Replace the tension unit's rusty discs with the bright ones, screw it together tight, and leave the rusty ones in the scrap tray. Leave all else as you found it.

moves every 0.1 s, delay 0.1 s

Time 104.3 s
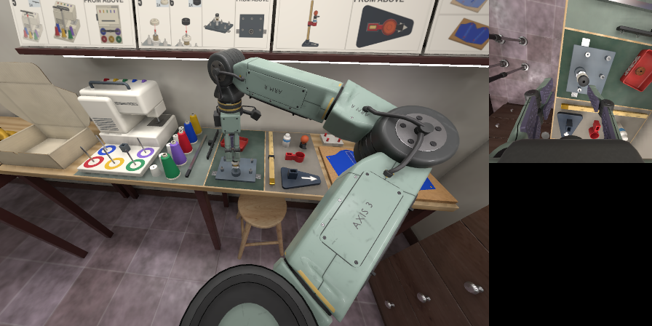C544 R488587354500600501490499600060e559541301

R499496489499489500500
hold
hold
hold
hold
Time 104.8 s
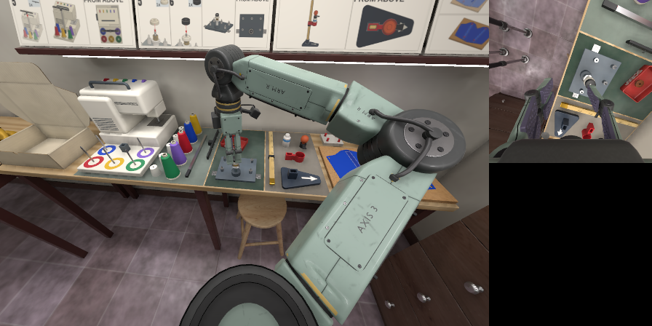C544 R487586350500600500477500597060e560542300

hold
hold
hold
hold
hold
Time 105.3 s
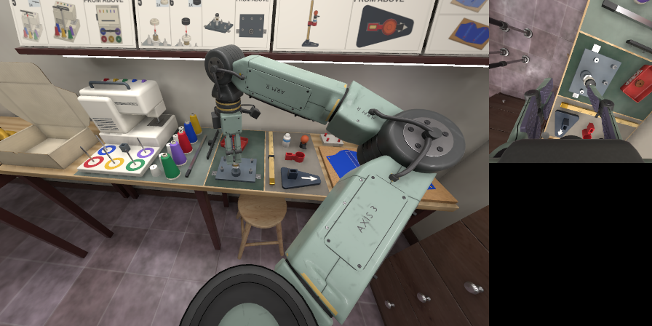C544 R487586350500600500477500597060e560542300

hold
hold
hold
hold
hold
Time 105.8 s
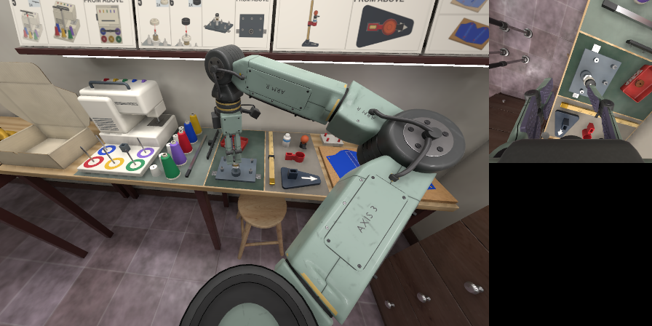C544 R487586350500600500477500597060e560542300

done
